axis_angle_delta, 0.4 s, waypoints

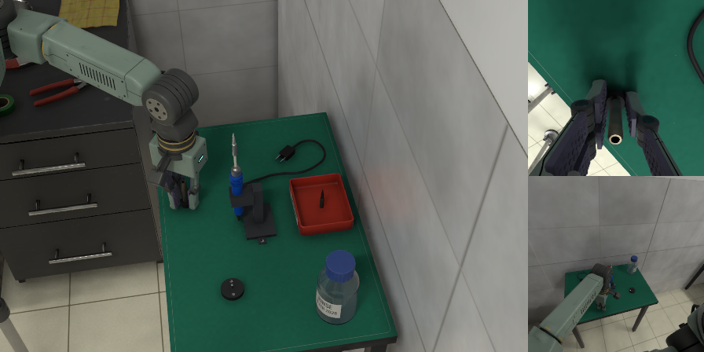R 529 171 21, 0 0 -100, 87 -49 0, 19. Camera 619 -687 1020, 4 67 -74, 100 -8 -2

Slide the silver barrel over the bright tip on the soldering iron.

position: 2.7 -1.6 14.8; rotation: 0.01 -0.01 1.00 23.5; gripper: 0.9
